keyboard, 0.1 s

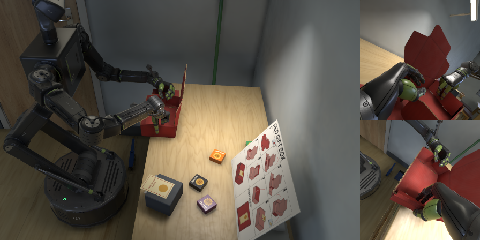R -88 1061 1113, 1 99 -15, 15 15 98, 25, tips 15 30 126, 23 68 128, 0 71 129, -10 41 62, -21 40 56. L -62 1032 1324, -9 13 -99, -94 30 13, 8, tips 16 -35 124, 24 -58 125, 6 -59 126, -10 -40 65, -22 -39 59. Base. Camera 1888, 1 67 74, 100 -2 0

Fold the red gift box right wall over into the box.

R> x15
